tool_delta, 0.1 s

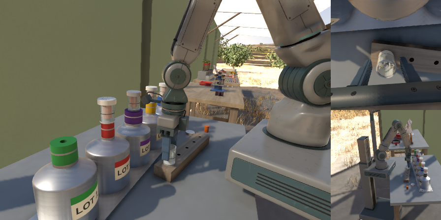R 29 261 474, 0 100 1, 35 -1 94, 56. Base. Camera 338, 2 27 96, 100 -6 0

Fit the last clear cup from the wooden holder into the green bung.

R500500499500500500476 B500500500
